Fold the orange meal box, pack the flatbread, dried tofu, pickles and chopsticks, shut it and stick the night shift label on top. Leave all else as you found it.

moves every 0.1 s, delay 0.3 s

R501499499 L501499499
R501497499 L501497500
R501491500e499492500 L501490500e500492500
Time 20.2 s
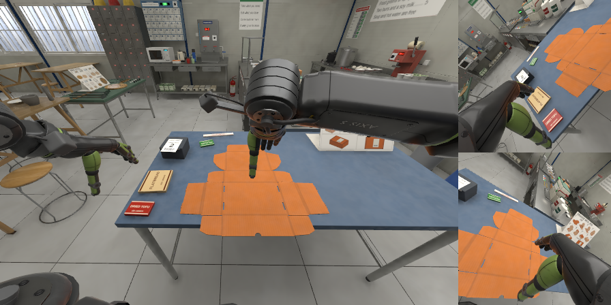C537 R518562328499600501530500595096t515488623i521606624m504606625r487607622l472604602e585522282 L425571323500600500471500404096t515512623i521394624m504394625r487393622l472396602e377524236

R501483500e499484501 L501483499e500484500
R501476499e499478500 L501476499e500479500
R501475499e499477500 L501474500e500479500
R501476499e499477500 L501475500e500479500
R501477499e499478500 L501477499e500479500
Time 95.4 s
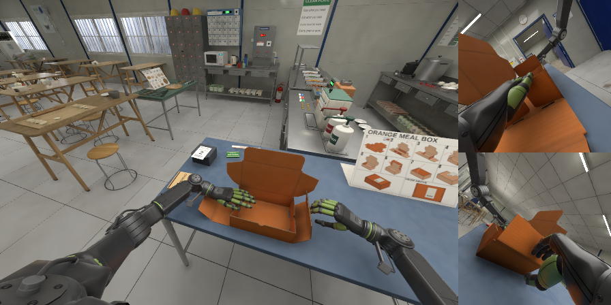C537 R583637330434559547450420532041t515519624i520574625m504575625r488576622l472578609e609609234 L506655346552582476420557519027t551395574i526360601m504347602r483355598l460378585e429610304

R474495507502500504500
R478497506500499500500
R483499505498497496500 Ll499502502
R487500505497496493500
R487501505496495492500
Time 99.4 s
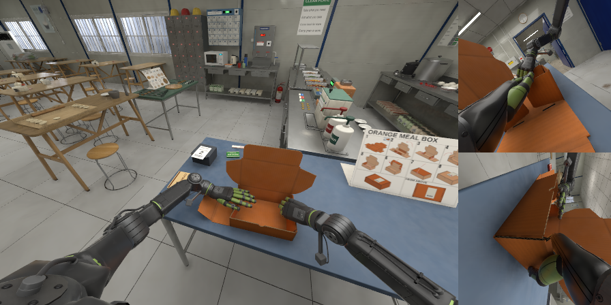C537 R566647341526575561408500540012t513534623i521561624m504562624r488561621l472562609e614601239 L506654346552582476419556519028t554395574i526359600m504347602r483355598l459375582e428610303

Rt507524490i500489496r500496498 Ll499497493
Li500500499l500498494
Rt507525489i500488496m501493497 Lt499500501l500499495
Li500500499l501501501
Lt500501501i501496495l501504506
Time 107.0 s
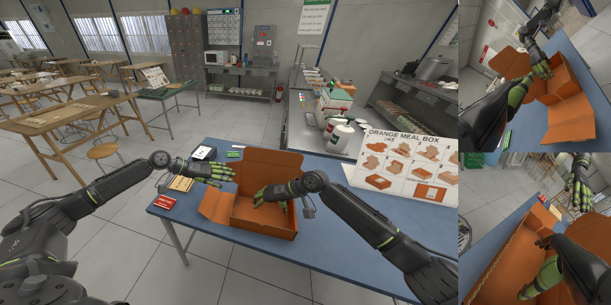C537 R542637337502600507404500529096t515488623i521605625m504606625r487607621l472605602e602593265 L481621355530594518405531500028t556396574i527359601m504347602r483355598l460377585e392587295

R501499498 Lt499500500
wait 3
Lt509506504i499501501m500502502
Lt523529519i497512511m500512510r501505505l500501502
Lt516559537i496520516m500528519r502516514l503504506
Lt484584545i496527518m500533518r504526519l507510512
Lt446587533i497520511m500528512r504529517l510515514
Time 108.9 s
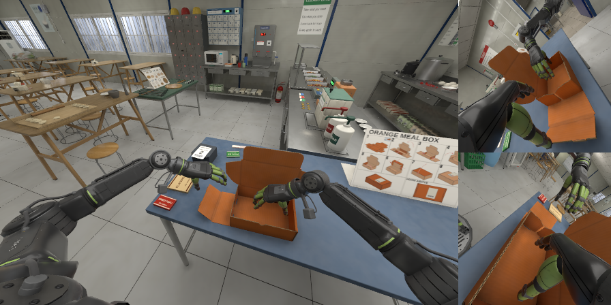C537 R542637337502600507404500529096t515488623i521605625m504606625r487607621l472605602e603593265 L481621355530594518405531500096t515512623i521394624m504394625r487393622l473399604e392587295

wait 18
R501505499 L497505503498500496500
R501512499 L493512507495499491500
R501515498 L492515508493499488500
R501514499 L492514508493500488500
R501514499e498502499 L492514508493500489500
R501514498 L493515508494499489500
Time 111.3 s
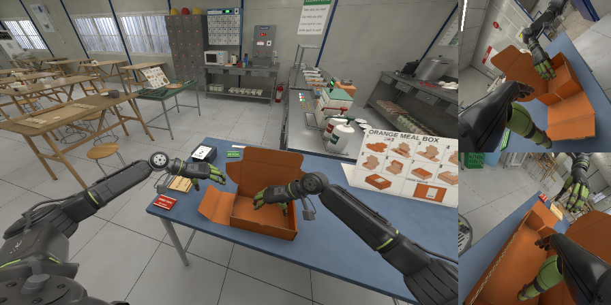C537 R542640337502600507404500529096t515488623i521605625m504606625r487607621l472605602e602595265 L480624356536592515407537498096t515512623i521394624m504394625r487393622l473399604e393589294

R502515499 L496518504497499489500
R501517499 L500522498500500488500
R500517499 L503522496502500488500
R501517498 L503521496502500489500
R502516497m500502501 L502513498501500493500
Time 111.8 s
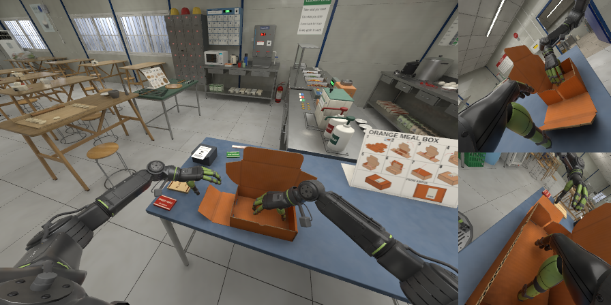C537 R543649337502600506404500529096t515488623i521605625m504606625r487607621l472605602e601597264 L476633360556583505418556492096t515512623i521394624m504394625r487393622l473399604e399599292

hold
Ri500502500m500503502
Rm500504502
Rt500502501m499504502
Rm499505502
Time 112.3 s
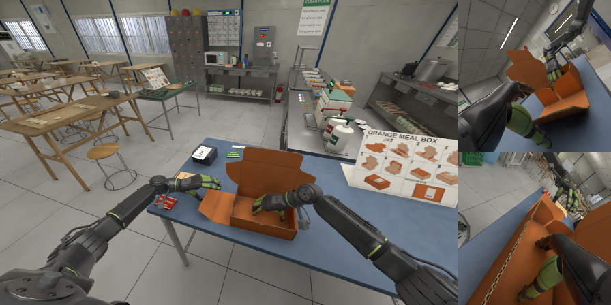C537 R542652339500600509404498529096t515487623i521605625m504604624r487607621l472605602e600599265 L478641360568573507428569493096t515512623i521394624m504394625r487393622l473399604e406608291

Rt500502501
Rm499506501 L501499502
hold
Rt500502501m498506501
Rm498507501
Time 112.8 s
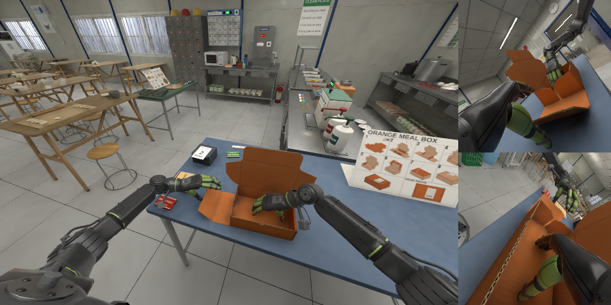C537 R542651339499600509404497529096t515487623i521606624m505604625r487607621l472605602e600599264 L478641360568573507427568493096t515512623i521394624m504394625r487393622l473399604e406608291

hold
Rm498507500 L508501498500500498500e501501500
Rm498508500 L521503494500500494500
L528503493500500493500
L526501494500500494500
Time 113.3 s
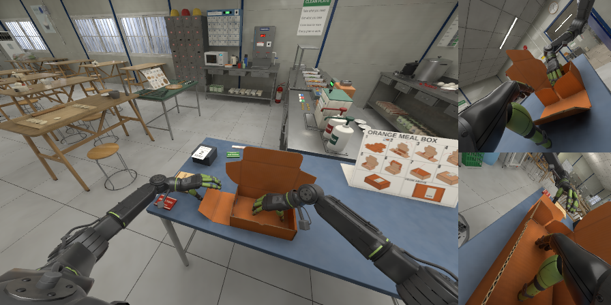C537 R543651339499600509404497528096t515488623i521606624m504605626r487607621l472605602e600599264 L478641360568573507428569493096t515512623i521394624m504394625r487393622l473399604e406608291

L518495496501500495500
Rm498509499 L510488497
Rt501502500 L506481499500500498500
L507476499500500497500
L512473498500500497500e493495501
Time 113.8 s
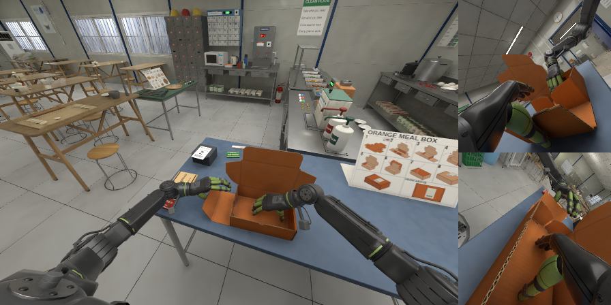C537 R543651339499600509404497528096t515488623i521606624m504605626r487607621l472605602e600599264 L490640357576565507435576494096t515512623i521394624m504394625r487393622l473399604e411613289

L517471495500500498500
Rm499503500 L522473494500500498500
Rt501504501m499502501 L527476493500500497500t501496501
Rt501505501 L531481492500500497500t501495502
Rm500500501 L533487492500500498500
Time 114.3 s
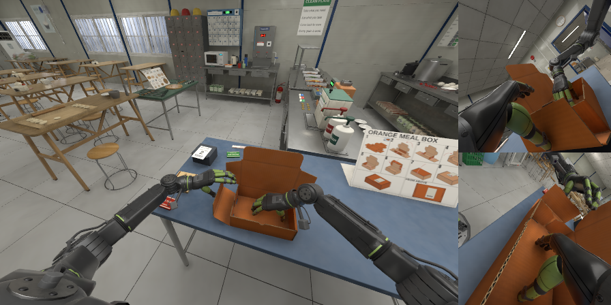C537 R543651339501600509404498529096t515487622i521606624m503610624r487607621l472605602e600599264 L496626355578562508438578494096t514515622i521394624m504394625r487393622l473399604e408611289

Rt501506501 L520493496
Rm500498501 L495500502500500500500
Rt501504501m500497502 L473509508500500501500e489495496
Rm500496502 L461520512500500502500t501498501e488495495
Ri500499501m500495503 L460518512500500503500t500485501i500516501m500512500r500512500l500511505e489494497
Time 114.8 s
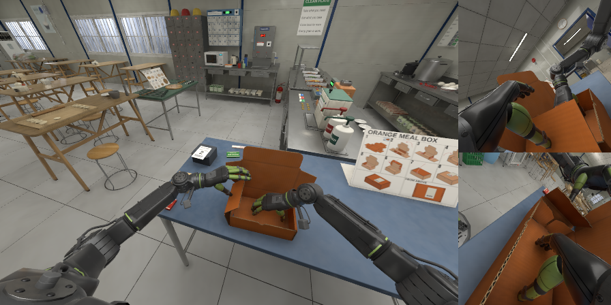C537 R543651339501600508404499529096t515488622i521606624m504611624r487607621l472605602e600599265 L509619351580560508441580495096t515511623i521394624m504394625r487393622l473399604e412612291

Rm500495503 L465506510501501505500t500486501e486488501
Rt500505501m500494502 L468495509501502507500t500489500i500513500m500512500r500511500l500511504
Rm500494502 L469491509501502507500i500512500m500512500r500511500l500512501
Rm500493502 L471496509501502507500t500498498i500513500m500512500r500511500l500512500
L473506507500501506500t500491499i500512500m500512500r500511500l500505500
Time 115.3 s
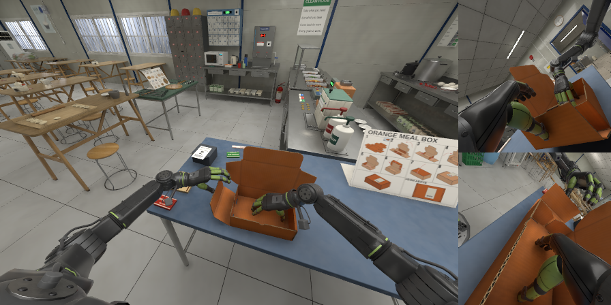C537 R543651339500600509404498529096t516487622i521606624m504610625r487607621l472605602e600599264 L489624357576565508435576496075t515497627i521409625m504404625r487404622l473409608e405608290

Rm500492502 L475512507500500505500t500489500i500505500m500511500r500512500l500503500
L475513507500500504500t500488500i500503500m500505500r500505500l500502500
Rm500491502 L483516506500500503500t500496500m500505500r500505500
Rm501490503 L497523502t500497500e505504502
L507528499500500500500t500498500i500502500m500501500
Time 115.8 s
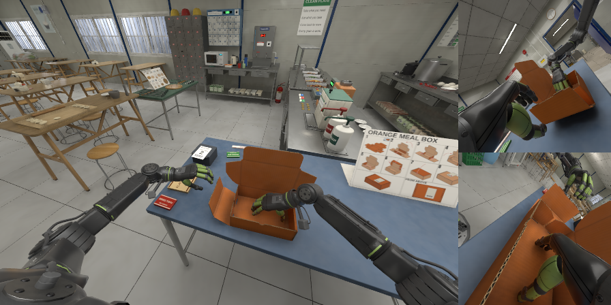C537 R543651339500600509404498529096t515486622i521606624m504610625r487607621l472605602e600599264 L473626361569572507427569498049t515487624i521424625m504422625r488421622l473421609e400602291

Ri500501500m501489503 L510529499500500499500t500490499i500506499m500503499
Rt499506501 L516523497500500497500t500497500i500502500m500501500
Rm501488503 L527511494500500493500t500501500i500498500m499500500
L531500493500500490500m500499500
Rm501487503 L527493493500500490500m500499500
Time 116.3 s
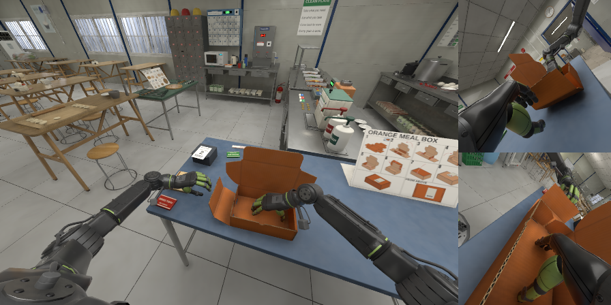C537 R543651339500600509404498529096t515486622i521606624m504609625r487607621l472605602e600599264 L473640361569573507427569498036t515478624i521428625m504426625r488424622l473423609e404605292

L522490494500500491500
Rm501486503 L521489495500501491500e509507499
L522490495499501492500e509506500
L524493495499500494500
Rm501485502 L525495494499500495500
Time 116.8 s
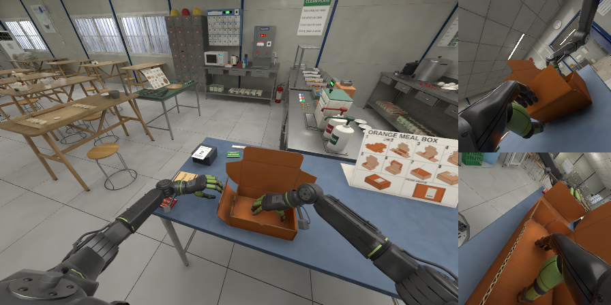C537 R542651339500600509404498529096t515486622i521605624m504609625r487607621l472605602e600599264 L487638357580560506440580498041t515481624i521426625m504425625r488424622l473423609e411613289

L526496494499500495500i500498501
L524497495500501498500
Rm501484503 L519499496500503504500
Rt498507501 L515500498501504508500
L514501498501504509500
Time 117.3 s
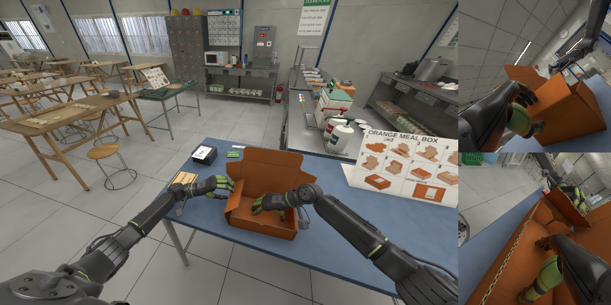C537 R542651339500600509404498529096t515485622i521605624m504608625r487607621l472605602e600599264 L501634354586551505450586497042t515481624i521425626m504425625r488424622l473423609e418617288

Rm501483503 L512501498502504510500i500501499
L508502500504504511500t500499500i500502499e496488513
Ri500502499 L505503501505505512500
Rm501482503 L505504501505505512500i500502500
L505504501505504512500
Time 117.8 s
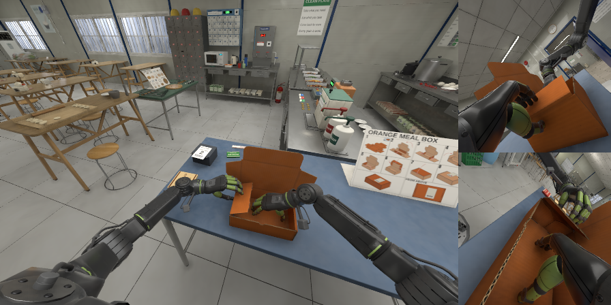C537 R542651339500600509404498529096t515486622i521605624m504608625r487607621l472605602e600599264 L507635352578563501437578504043t515482624i521423626m504425625r488424622l473423609e419615293

Ri500504499m501482503 L506503501505504512500
L506503500506503513500t501493500i500503500m500502500r500506500l500505500
Rm501482503 L505505501507501513500t501493499
Ri501500500 L504506501508500512500t500493499i500503500l500505500
Ri500499501m501481503 L505506501508500512500i500504499r500502500
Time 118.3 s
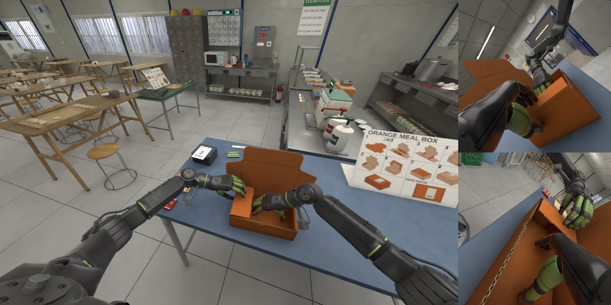C537 R542651339500600509404497529096t515486622i521606624m504608625r487607621l472605602e600599264 L509637353562579502422561517041t515481624i521425625m504425625r488424622l473423609e418608300

L506507501508500512500m500501500
Rt500506502 L506507501508499513500
L505508501509498513500i500501500e497488509
L504509502510496513500t499495500i500502501m500502500r500502500l500502500
L502510502511494514500
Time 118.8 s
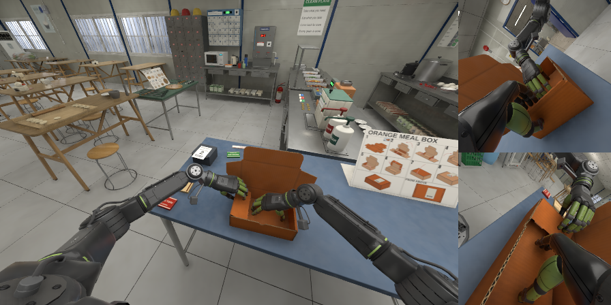C537 R542651339500600509404497529096t514486622i521605624m503607625r487607621l472605602e600599264 L509640354542590514411538524034t515477624i521428624m504427625r488430622l473428609e416603304

Rm502483502 L502510501512493514500i500504500
L501508502511493511500t501495499i500506499m500503500r500503500l500503500
L501506503510494507500t501493499i500507499
Rt500506501 L500506504509495504500t501493499m500503500r500503500
L499507504509496504500t500493498i499507498m500503499l500502500
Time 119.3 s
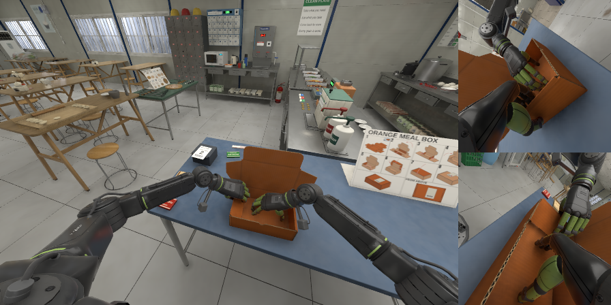C537 R542651339499600509404497529096t514486622i521604625m504606625r487607621l472605602e600599264 L509645355516592535403510520029t514474624i521430625m504429625r488432622l472430609e415597308

Rm502483502 L498507504509497503500t500492498i499508498m500504499r500502500l500502500
L498506503508498501500t501491498i499509498m500504499r500503499
Rt501505501 L498505503508499500500t501490498r500503499
L498505503508499500500t502489497i500508498m500503499r500503499
L498506503508499500500t502488497i500509498m500504499l500501500
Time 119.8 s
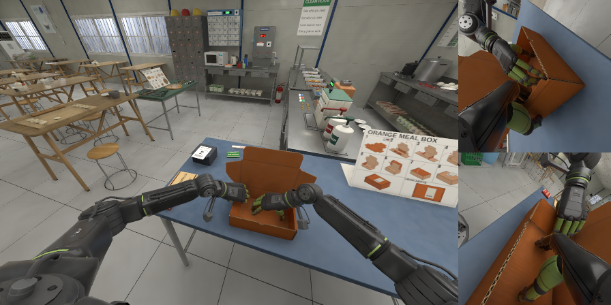C537 R542651339500600509404497529096t514487622i521604625m504606625r487607621l472605602e600599265 L509646356508585551401501514022t515469623i521433624m504433624r488435622l472434609e415599307

Rt501505501 L498508503509499499500t502487496i500510498
L498508503507500500500t502486496m500504499r500503499
R504516496 L498507503503500501500t503485496i499509498m500504499l500501500
Rm501484502 Lt504485495i499509498m500504499r500503499
Rt502505501 Lt504484495i499510498m500504499l500502500
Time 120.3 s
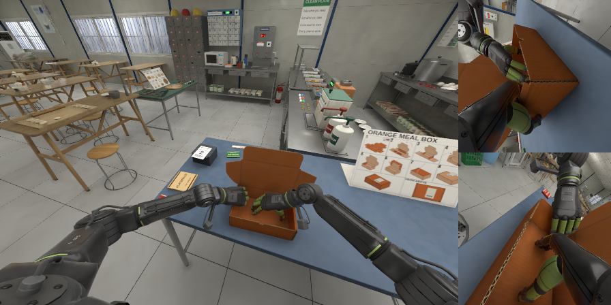C537 R542651339500600509404497529096t514487622i521604625m504606625r487607621l472605602e600599265 L509647356510576564401501514017t514467623i521436624m504436624r487437621l472435609e413603302

Lt504483494i500511497m500505498
Rm502485502 Lt504481494i500511497r501503499
Lt505480493i500511497m500505499l500501500
hold
Lt505478492i499513496m500506498r500503499l500501500
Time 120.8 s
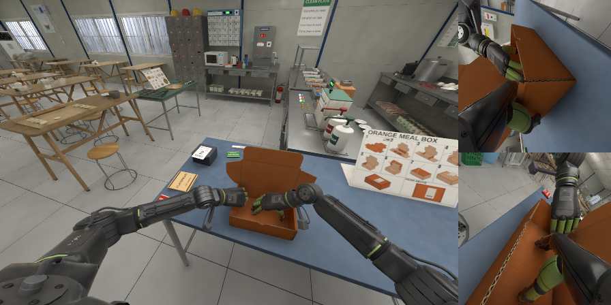C537 R542651339500600509404497529096t515487622i521604625m504606625r487607621l472605602e600599265 L509648357510575565401500514013t513466622i521438624m504437624r487438621l472437609e413604301

Rm501486502 Lt506477491m500507498r500504499l500501500
Lt506476490i499514495l500502500
Lt506475490
Lt507474489i500514495m501507497r500504499
hold
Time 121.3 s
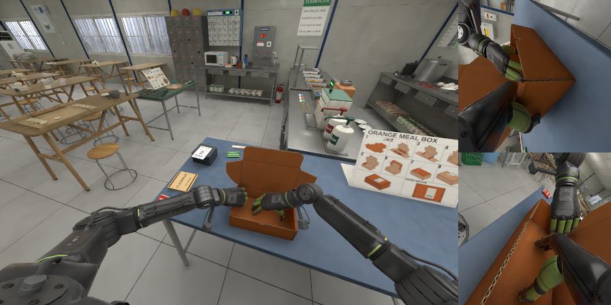C537 R542651339500600509404497529096t515487622i521604625m504606625r487607621l472605602e600599265 L508648357509575565401500514011t513465623i521439624m504439624r488439621l472439609e413604301

hold
Rm501487502 L501506503501499500500
Rt502505501 L501508502t506476490i498513495r501505498
L501511502501500500500t507477491i498512496
Rt503505501m502487502 L501514502501500500500
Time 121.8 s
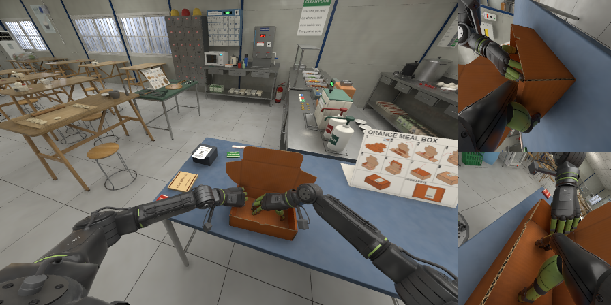C537 R542651339500600509404497529096t515487622i521604625m504606625r487607621l472605602e600599265 L508648357509575566401500514009t514464622i522440624m504439624r487439621l472440609e413604301

L501516502t507478491i500509497m500504498r500503499
L501516502i500506498m500502499
L501515501499500501500t505478491i500506498r500501500
hold
Rm502487502 Lt505478491
